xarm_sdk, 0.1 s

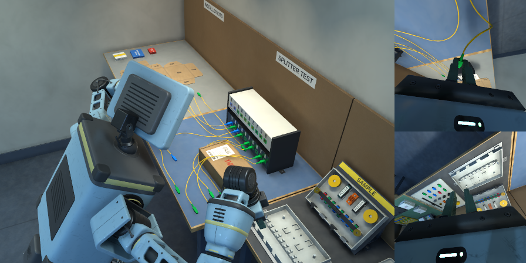R 449 -417 271, 37 -10 -92, 29 96 1, 19. L 393 405 150, 27 37 -89, -80 60 0, 11. Base. Camera -5 -982 1149, 31 73 -61, 92 -39 0
right.set_servo_cartesian([449.1, -416.9, 271.1, 179.4, 22.6, 162.8])
right.set_gripper_position(150)
left.set_servo_cartesian([392.8, 405.3, 150.4, 179.7, 27.1, -127.2])
left.set_gripper_position(82)
base.move(0.0, 0.0, 0.0)

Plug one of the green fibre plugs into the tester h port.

right.set_servo_cartesian([449.0, -417.1, 271.3, 179.3, 22.6, 162.8])
left.set_servo_cartesian([407.7, 352.5, 160.5, 179.6, 26.6, -136.7])
left.set_gripper_position(0)
